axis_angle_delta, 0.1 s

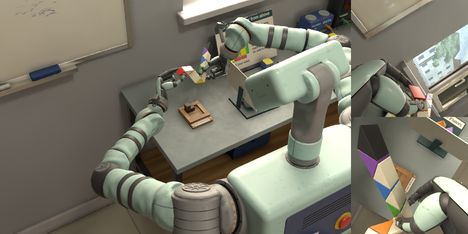R 597 -99 996, 29 80 -52, -8 -52 -85, 12, tips 11 22 104, 13 55 105, 5 38 52. L 622 -21 1017, 0 -95 32, -100 0 0, 12, tips 13 -22 104, 13 -55 106, 5 -38 53. Base. Camera -285 483 1850, 62 -33 -71, -47 -88 0

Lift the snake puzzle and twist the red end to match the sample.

right position: 0.3 0.0 0.0; rotation: -0.39 -0.53 0.75 5.3; gripper: 0.0; thumb: 0.1 1.1 -0.2; index: 0.2 -1.3 -0.4; middle: 0.0 0.0 0.0
left position: 0.0 0.1 -0.1; rotation: -0.33 0.90 -0.27 5.6; gripper: 0.0; thumb: 0.1 -1.1 -0.3; index: 0.2 1.2 -0.4; middle: 0.0 0.0 0.0
base: 0.0 0.0 0.0
